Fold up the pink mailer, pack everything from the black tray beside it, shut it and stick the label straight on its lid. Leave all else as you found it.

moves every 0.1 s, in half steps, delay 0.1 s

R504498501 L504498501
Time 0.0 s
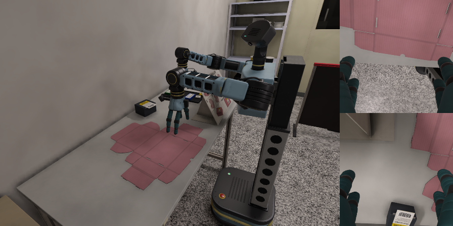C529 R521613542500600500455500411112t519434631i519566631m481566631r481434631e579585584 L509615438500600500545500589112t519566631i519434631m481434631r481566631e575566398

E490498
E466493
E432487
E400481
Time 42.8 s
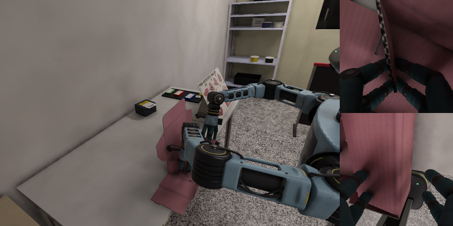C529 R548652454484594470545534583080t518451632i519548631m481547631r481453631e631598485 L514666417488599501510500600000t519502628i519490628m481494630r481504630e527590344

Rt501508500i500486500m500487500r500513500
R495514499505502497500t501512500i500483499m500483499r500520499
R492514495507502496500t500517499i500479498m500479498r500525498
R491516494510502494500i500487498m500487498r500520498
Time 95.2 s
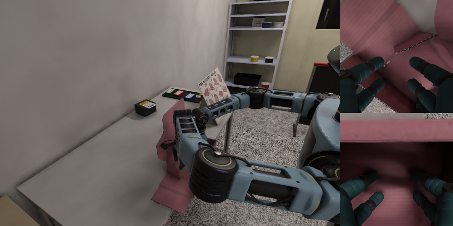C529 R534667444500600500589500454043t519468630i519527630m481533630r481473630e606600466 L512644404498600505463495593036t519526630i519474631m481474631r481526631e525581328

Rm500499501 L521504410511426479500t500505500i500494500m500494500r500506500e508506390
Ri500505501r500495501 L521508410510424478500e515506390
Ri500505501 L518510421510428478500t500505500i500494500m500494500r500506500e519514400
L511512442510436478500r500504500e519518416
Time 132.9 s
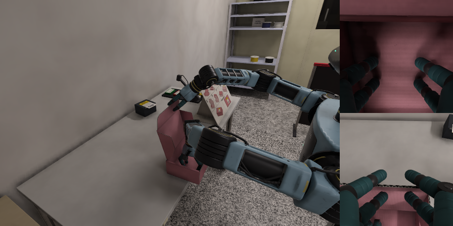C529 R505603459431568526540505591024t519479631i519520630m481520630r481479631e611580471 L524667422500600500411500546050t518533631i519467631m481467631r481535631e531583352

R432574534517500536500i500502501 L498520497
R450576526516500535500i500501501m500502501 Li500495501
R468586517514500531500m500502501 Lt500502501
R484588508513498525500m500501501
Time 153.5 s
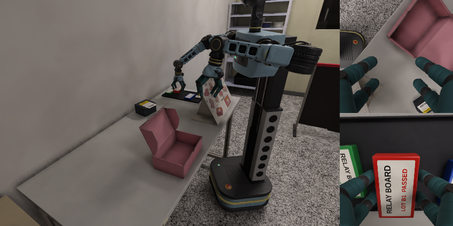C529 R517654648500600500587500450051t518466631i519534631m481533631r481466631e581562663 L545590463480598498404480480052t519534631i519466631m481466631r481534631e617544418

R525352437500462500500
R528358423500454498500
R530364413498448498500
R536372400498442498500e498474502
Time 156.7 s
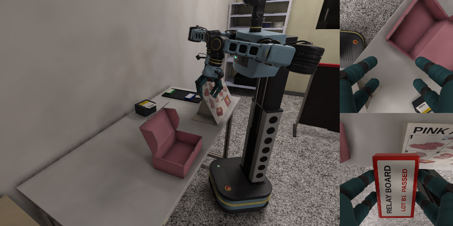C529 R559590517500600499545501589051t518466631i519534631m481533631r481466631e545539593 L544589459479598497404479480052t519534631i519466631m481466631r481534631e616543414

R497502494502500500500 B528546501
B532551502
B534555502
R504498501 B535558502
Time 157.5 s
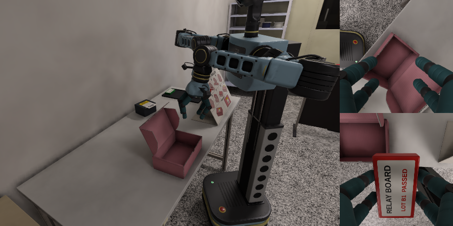C529 R537590472500600500544500590051t518466631i519534631m481533631r481466631e523539548 L523590414479598498404480479052t519534631i519466631m481466631r481534631e595543370

B526544502
B522536501
B517527500
B511517500
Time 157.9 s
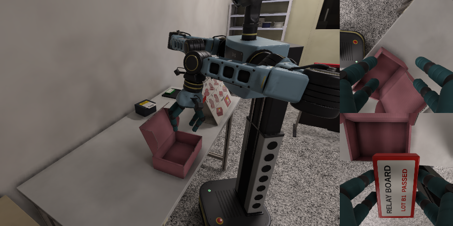C529 R527590450500600500544500590051t518466631i519534631m481533631r481466631e513539528 L513590392480598498404480479052t519534631i519466631m481466631r481534631e586543350

hold
hold
hold
hold
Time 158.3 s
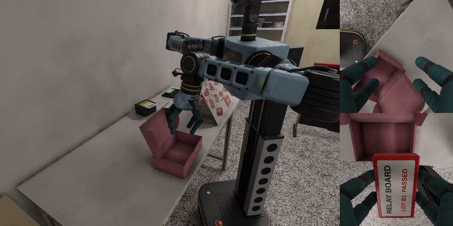C529 R526590448500600500544500590051t518466631i519534631m481533631r481466631e511539524 L511590390480598498404479479052t519534631i519466631m481466631r481534631e583543346

hold
hold
hold
hold
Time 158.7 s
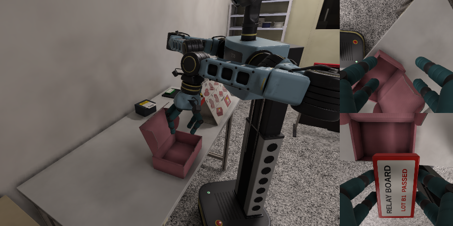C529 R526590448500600500544500590051t518466631i519534631m481533631r481466631e511539523 L511590389480598498404480479052t519534631i519466631m481466631r481534631e584543346

hold
hold
hold
hold
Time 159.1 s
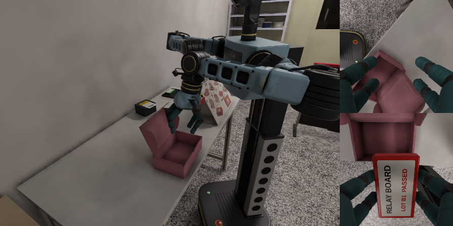C529 R526590448500600500544500590051t518466631i519534631m481533631r481466631e511539523 L511590390479598498404479479052t519534631i519466631m481466631r481534631e584543346

R493550503
R487602506
R482644510
R480656511500502500500
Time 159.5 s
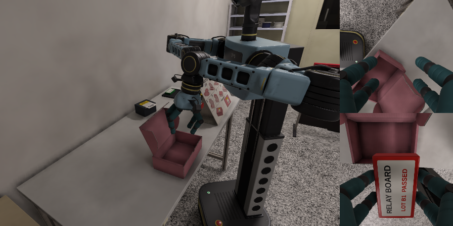C529 R524600448500600500544500590051t518466631i519534631m481533631r481466631e511542523 L511590389479598498404479479052t519534631i519466631m481466631r481534631e584543346

R480658511
R480658509
R480658509
R482650510
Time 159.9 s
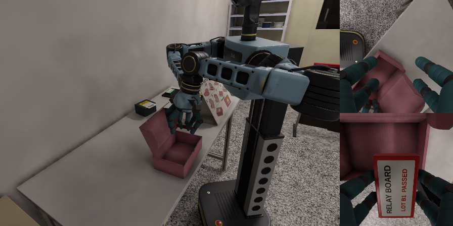C529 R520627449501600501545499589051t518466631i519534631m481533631r481466631e510554523 L511590389480598498404479479052t519534631i519466631m481466631r481534631e584543346

R489606508
R495556507
hold
hold
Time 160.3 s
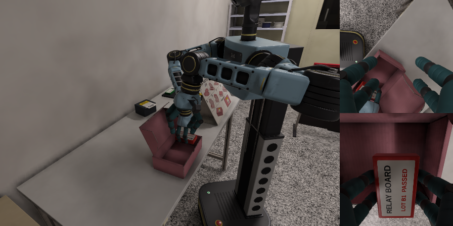C529 R518643450501600501545499589051t518466631i519534631m481533631r481466631e511564522 L511590389480598498404479479052t519534631i519466631m481466631r481534631e584543346

hold
hold
hold
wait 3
R497562506
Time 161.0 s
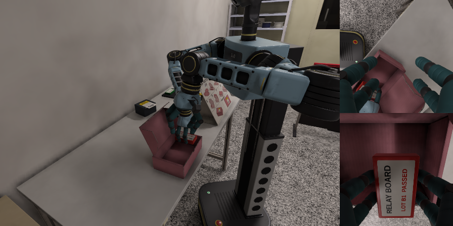C529 R518644450500600500545500589051t518466631i519534631m481533631r481466631e511564522 L511590389480598498404480479052t519534631i519466631m481466631r481534631e584543346

R493620507
R493638509
R497608506t500506499i500490498m500491498r500509499
R499562504t500502500i500497500m500497500r500503500
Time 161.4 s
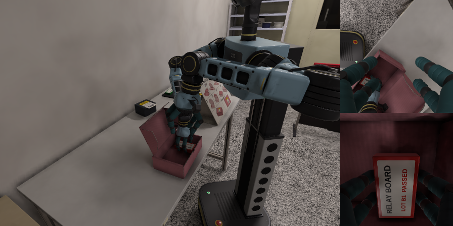C529 R517661451501600501545499589051t518466631i519534631m481533631r481466631e513572520 L511590389480598498404479479052t519534631i519466631m481466631r481534631e584543346

Rt500499500i500501500m500501500r500499500
Rt500497500i500503500m500503500r500497500
Rt500495500i500505500m500505500r500495500
Rt500492500i500509500m500509500r500492500
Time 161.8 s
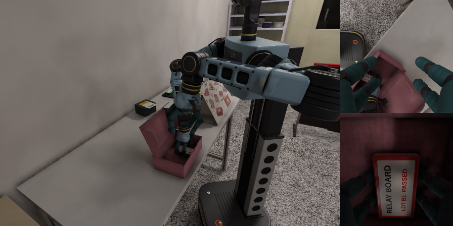C529 R517666451500600501545499589056t518464631i519536631m481536631r481464631e515576519 L511590389479598498404479479052t519534631i519466631m481466631r481534631e584543346

Rt500494500i500506500m500507500r500494500
Rm500504500
Rr500499500
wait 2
R502456502
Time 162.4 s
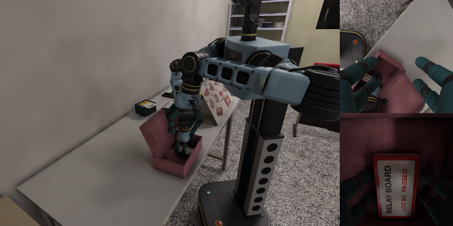C529 R517666451500600500545500589069t518457631i519542631m481542631r481458631e515576519 L511590389480598498404480479052t519534631i519466631m481466631r481534631e584543346

R504412503
R506376499
R518374503
R550402532500500500500
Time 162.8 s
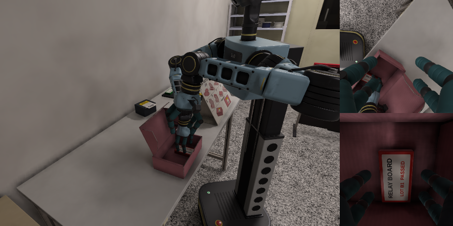C529 R517655451500600500545500589069t518457631i519542631m481542631r481458631e513570522 L511590389480598498404480479052t519534631i519466631m481466631r481534631e584543346

R583438571t500501500e488456557
R591466610500498498500
R577478639499496494500i500498500m500498500r500501500
R550482651499494492500i500499500m500499500
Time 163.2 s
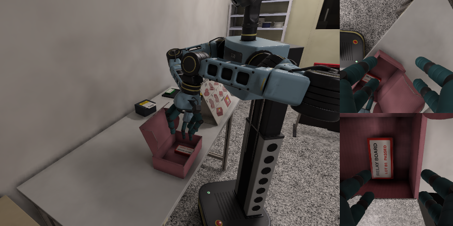C529 R527642460499600499545501589068t518458631i519542631m481542631r481458631e510562531 L511590389480598498404480479052t519534631i519466631m481466631r481534631e584543346

R526484655500492488500
R492482650498488486500t500505500i500494500m500494500r500507500
R460480646498484484500t500501500i500499500m500499500r500501500
R430476643497482481500t500504500i500494500m500494500r500506500
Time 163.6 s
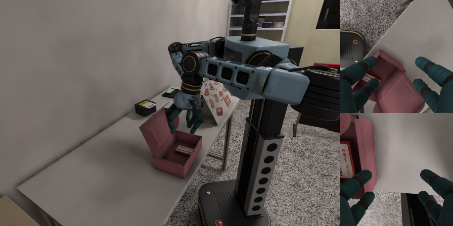C529 R532639485504600498541501591065t518459631i519541631m481541631r481459631e514557556 L511590390479598498404479479052t519534631i519466631m481466631r481534631e584543346

R412474641497480481500t500501500i500501500m500501500r500499500e589464624 Le498498500
R405472638495480481500i500501500m500501500r500499500
R404470631494480483500i500501500m500501500r500499500
R400468627494482483500
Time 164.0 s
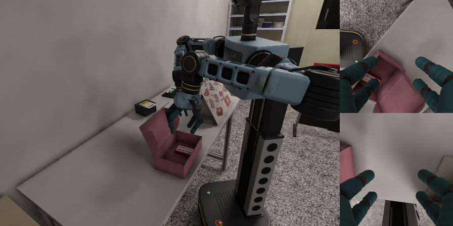C529 R519635508515599496530500595060t518462631i519538631m481538631r481462631e529551579 L511590390479598498404479479052t519534631i519466631m481466631r481534631e584543345

R404468617496482483500m500499500r500501500
R431474583
hold
R490494515
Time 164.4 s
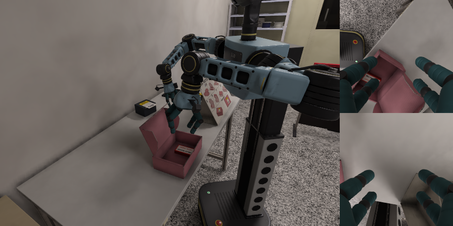C529 R504630527525597494521500598061t518462631i519539631m481538631r481462631e536550585 L511590390479598498404479479052t519534631i519466631m481466631r481534631e584543346

R499498504500500500500
hold
hold
hold
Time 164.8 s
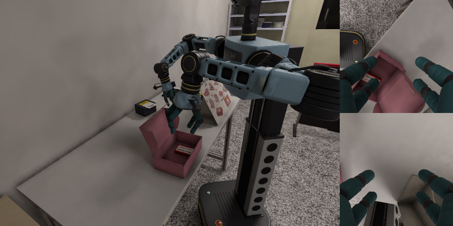C529 R502629529525597495520500598061t518462631i519539631m481538631r481462631e537550586 L511590390479598498404479479052t519534631i519466631m481466631r481534631e584543346

B499498500
B494491500
B488481499
B481471499
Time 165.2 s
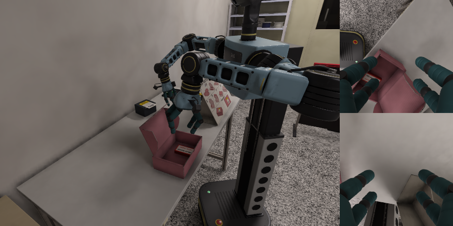C529 R503629530526597495520500598061t518462631i519539631m481538631r481462631e537550587 L512590391480598498404480479052t519534631i519466631m481466631r481534631e584543347

B475462499
R505500509 B470454498
B467449498
B464445498
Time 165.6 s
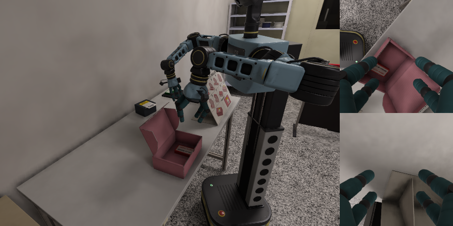C529 R511629547525597495520500598061t518462631i519539631m481538631r481462631e547550603 L520589407479598498404479480052t519534631i519466631m481466631r481534631e592543363

B463443498
B463443498
B464445498
B466448498
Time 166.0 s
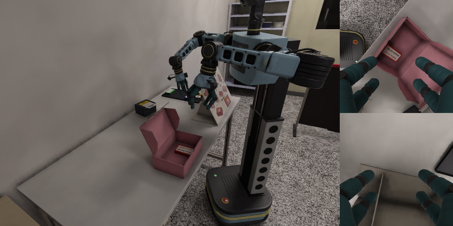C529 R526629575525597494521500598061t518462631i519539631m481538631r481462631e559550628 L534590436479598498404479480052t519534631i519466631m481466631r481534631e604543387

B470454498
B475461499
B480470499
B486479499
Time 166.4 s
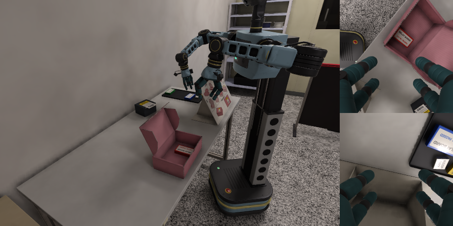C529 R537629595525597494521501598061t518462631i519539631m481538631r481462631e571550649 L544589456479598498404479481052t519534631i519466631m481466631r481534631e614543408

B493490499
hold
hold
hold
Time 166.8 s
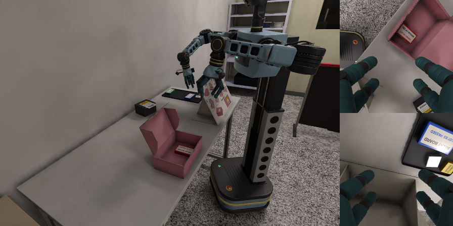C529 R539629600525597494522501598061t518462631i519539631m481538631r481462631e574550655 L546589460479598498404479481052t519534631i519466631m481466631r481534631e617543414

hold
hold
hold
hold
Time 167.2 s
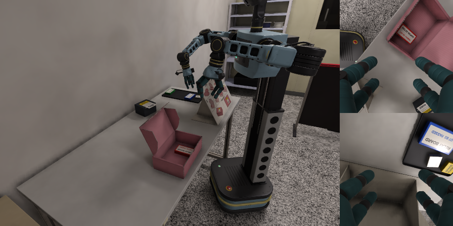C529 R539629599525597494522500598061t518462631i519539631m481538631r481462631e574550655 L546589459479598498404479481052t519534631i519466631m481466631r481534631e617543414

hold
R530512532
R560526566
R585536594
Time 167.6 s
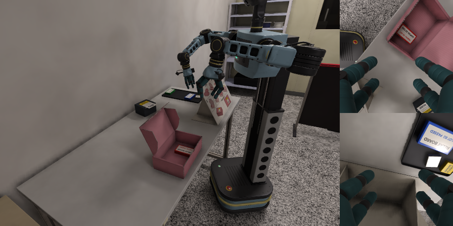C529 R541630601525597494522500598061t518462631i519539631m481538631r481462631e575550656 L545590459480598498404480481052t519534631i519466631m481466631r481534631e617543414

R592540601500498500500
R590540600
R583538593
R558528564
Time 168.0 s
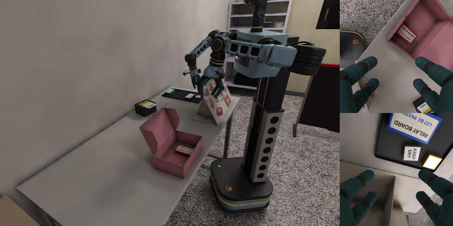C529 R555637618525597494521501598061t518462631i519539631m481538631r481462631e594554665 L546589460479598498404479481052t519534631i519466631m481466631r481534631e617543414

R532514532
R513504510
hold
hold
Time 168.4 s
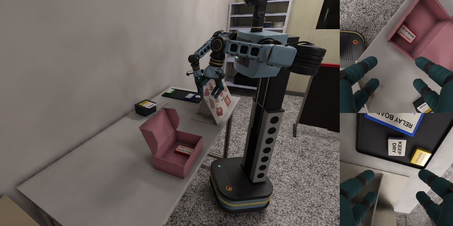C529 R561640624525597494521501598061t518462631i519539631m481538631r481462631e604555667 L546590460479598498404479481052t519534631i519466631m481466631r481534631e617543414

hold
R498534500499504494500t500503500i500496500m500496500r500504500
R496570497498506486500t500506499i500491499m500491499r500509499
R493598495495508479500t500502500i500497500m500497500r500503500
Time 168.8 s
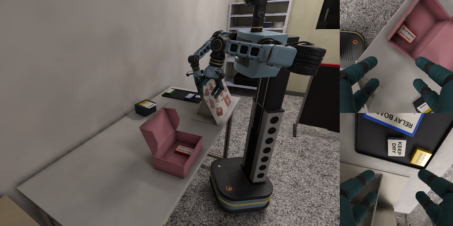C529 R561642624527596494522500598058t518463631i519537631m481537631r481463631e603555667 L546589459479598498404479481052t519534631i519466631m481466631r481534631e617543414

R493602495495508479500m500501500r500499500
R494594497m500503500r500497500
R500580498499504494500
R504552501i500501500
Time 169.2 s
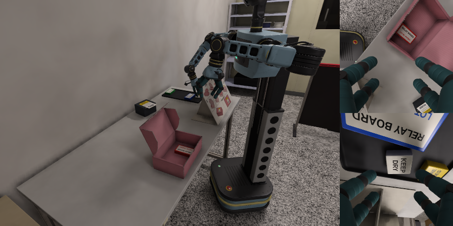C529 R560657623538592490525500597054t518464631i519534631m481535631r481465631e588558662 L545590459480598498404480481052t519534631i519466631m481466631r481534631e617543414

R504526501
hold
Rt500506500i500494500m500494500r500506500
Rt500512500i500488500m500488500r500512500
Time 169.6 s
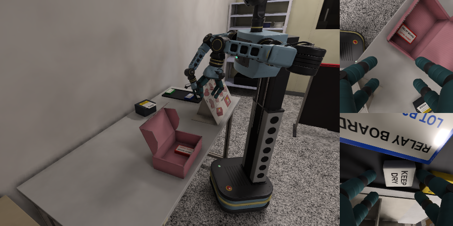C529 R560664623538592490526500597054t518464631i519535631m481536631r481464631e584560660 L546589459479598498404479481052t519534631i519466631m481466631r481534631e617543414

Rt500512500i500488500m500488500r500512500
Rt500502500i500498500m500498500r500502500
Rt500503499i500493499m500494499r500506499
Rt500507498i500488497m500491497r500510497
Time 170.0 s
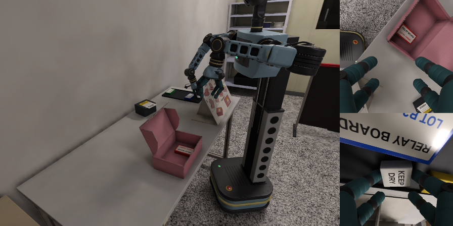C529 R560664623538592490526500597038t518473631i519527631m481526631r481474631e584560660 L545590459479598498404479481052t519534631i519466631m481466631r481534631e617543414

Rt500506499i500490498m500492498r500508498
Ri500493498m500497499r500503499
hold
Rm500501501
hold
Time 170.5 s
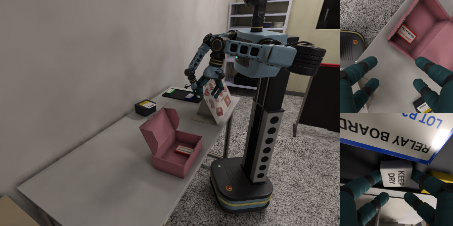C529 R560664623538592490526500597036t518474631i519526631m481520630r481481629e584560660 L545590459479598498404479481052t519534631i519466631m481466631r481534631e617543414

hold
hold
hold
R502500498
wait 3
R502466498
R499428496500506500500
R482388486500532500500
R465370471500562500500i500491498m500498499r500501500
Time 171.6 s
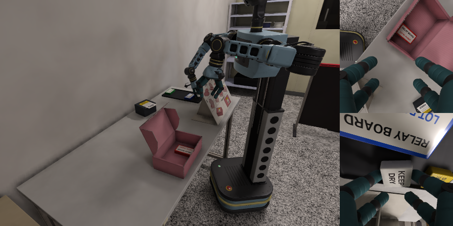C529 R559660623537592490527500596036t518474631i519527631m481520630r481481629e587559662 L545590459480598498404480481052t519534631i519466631m481466631r481534631e617543414

R446376451500574500500t500506499i500490498m500497499r500502500
R434394431498572498500i500488498m500496499r500503500
R423414409498564498500t500508498i500487497m500496499r500504499
R414428388498560498500t500509498i500486497m500495499r500505499
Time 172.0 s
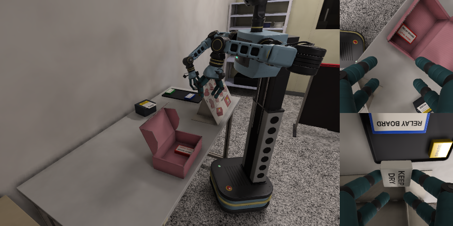C529 R552640616530593477559500581035t518474631i519526631m481518629r481482629e593555665 L546589460479598498404479481052t519534631i519466631m481466631r481534631e617543414

R406444367498558500500i500486496
R407460361498554500500m500497499r500503499
R433476394498538500500
R465486441
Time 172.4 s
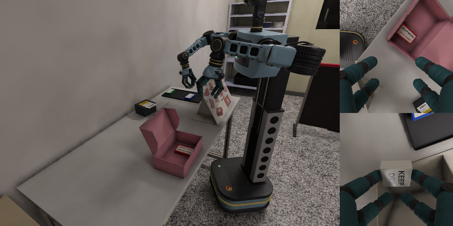C529 R536630595522592468583499556035t518475631i519526631m481513628r481487628e580554659 L545590459480598498404480481052t519534631i519466631m481466631r481534631e617543414

R491494479498508502500
Rt500507498i500488497m500502501r500498501
Rt500505499i500492498m500506502r500494502
Rt500504499i500493499m500507502r500493502
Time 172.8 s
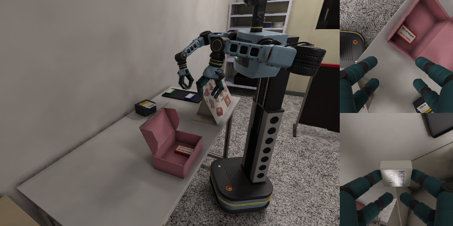C529 R532628588519592466587500549035t518475631i519526631m481513628r481487628e575553656 L545590459479598498404479481052t519534631i519466631m481466631r481534631e617543414

B502503500
R502500500 B507511500
Rt500504499 B514522500
B521534500
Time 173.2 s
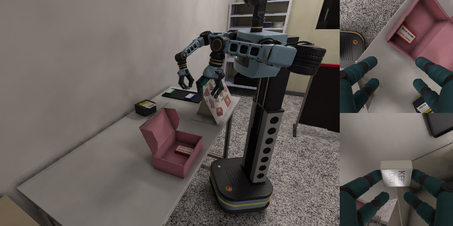C529 R531628587519592465587500549036t518474631i519526631m481519630r481481630e574553654 L545589459479598498404479481052t519534631i519466631m481466631r481534631e616543412

B527544501
B532550501
B534554501
B534554501
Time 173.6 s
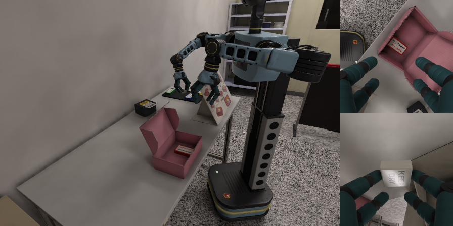C529 R522628568519592466587500549036t518474631i519526631m481520630r481481630e565553636 L536590440479598498404479480052t519534631i519466631m481466631r481534631e608544395

B532552501
B529546501
B524538500
B518528500
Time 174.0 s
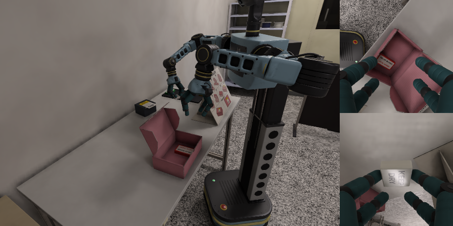C529 R511628547519592466587500549036t518474631i519526631m481520630r481480630e554553614 L525590419480598498404480480052t519534631i519466631m481466631r481534631e597543372

B511517500
hold
hold
hold
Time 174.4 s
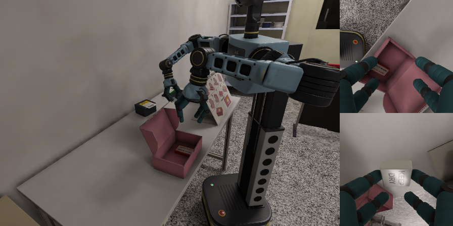C529 R505628536519592466587500549036t518474631i519526631m481520630r481480630e549553605 L520590407480598498404480480052t519534631i519466631m481466631r481534631e592543363

hold
hold
hold
hold
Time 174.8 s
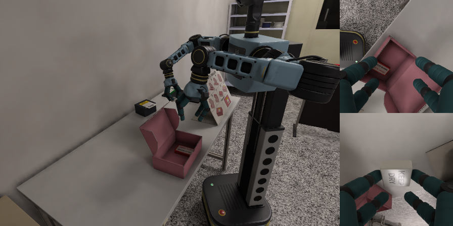C529 R506628537519592466587500549036t518474631i519526631m481520630r481480630e549553605 L520589409479598498404479480052t519534631i519466631m481466631r481534631e592543364

hold
hold
R524508457500518500500
R542516411500534500500
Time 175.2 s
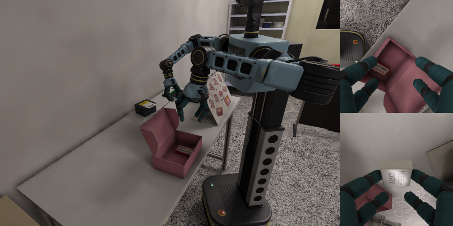C529 R506628537519592466587500549036t518474631i519526631m481520630r481480630e549553605 L520590409480598498404480480052t519534631i519466631m481466631r481534631e592543364

R561524375500548500500
R569524366500552500500t500505499i500491497m500499499r500501499
R577522365498556500500t500506499i500490497m500497499r500503499
R583520366498558502500t500507499i500488497m500496499r500504499e441512444
